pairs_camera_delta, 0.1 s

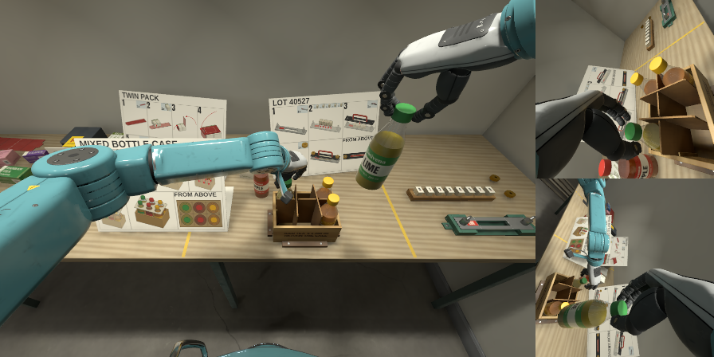R 213 -107 341, 18 39 90, -79 -49 36, 23, tips 16 27 125, 24 66 126, 6 64 125. L 54 3 622, -14 47 87, -76 51 -40, 42, tips 15 -18 124, 24 -75 125, 7 -76 125. Base. Head 0 48. Camera 649, 0 -67 -74

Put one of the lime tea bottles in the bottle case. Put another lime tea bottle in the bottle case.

R: position x=-15 y=+2 z=+7 grip=-15 thumb thumb_x=+1 thumb_y=+15 thumb_z=-4 index index_x=-1 index_y=-9 index_z=-2 middle middle_x=+1 middle_y=-5 middle_z=-2 | L: position x=-8 y=-21 z=-28 grip=+1 thumb thumb_x=+0 thumb_y=+0 thumb_z=+0 index index_x=+0 index_y=+0 index_z=+0 middle middle_x=+0 middle_y=+0 middle_z=-1 | base forward=+0 left=+0 turn_left=+0.0 | head pan=-0.1 tilt=+0.0
